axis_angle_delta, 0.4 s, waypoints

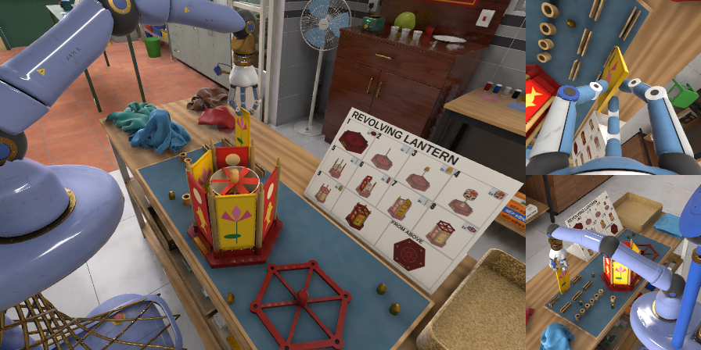R 659 112 998, 0 0 -100, 100 0 0, 20, tips 0 -17 146, 15 9 147, -16 10 146. Base. Camera 187 -594 1396, 49 61 -62, 80 -60 4

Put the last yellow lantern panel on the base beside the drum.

position: 0.0 0.0 -0.3; rotation: -0.09 -0.99 -0.09 0.1; gripper: 0.5; thumb: 0.0 0.8 0.0; index: -0.7 -0.4 0.0; middle: 0.6 -0.4 0.0
base: 0.0 0.0 0.0
